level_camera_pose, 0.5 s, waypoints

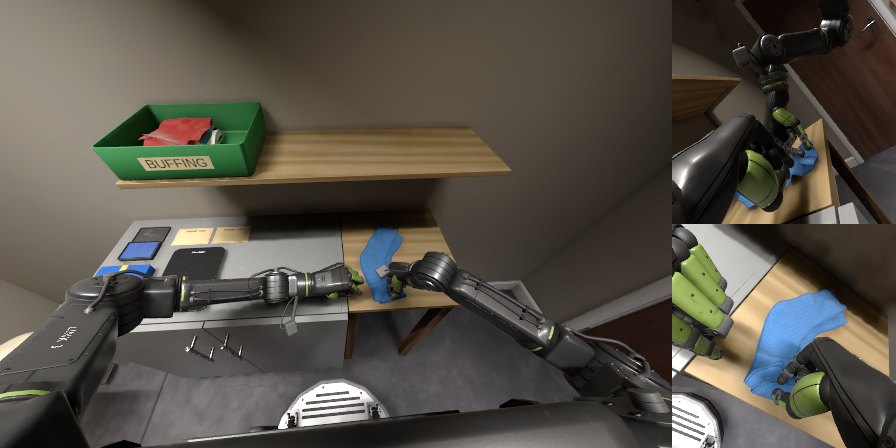R 158 614 285, -12 96 -25, -5 24 97, 0, tips 15 37 124, 16 58 125, 7 43 73, -10 40 65, -22 39 58. L 62 584 273, 68 73 12, -72 69 -11, 0, tips 21 -44 80, 18 -46 124, 6 -43 74, -10 -40 66, -22 -38 60. Base. Camera 1441, 0 74 67, 100 0 0
R540654321488596475495524597000t500500500i500500500m500500500r500500500l500500500 L516646318568573512428569489000t500500500i500500500m500500500r500500500l500500500 B500500500

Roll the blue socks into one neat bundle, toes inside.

Rt500501500l500500499 Lt500499501i500499501
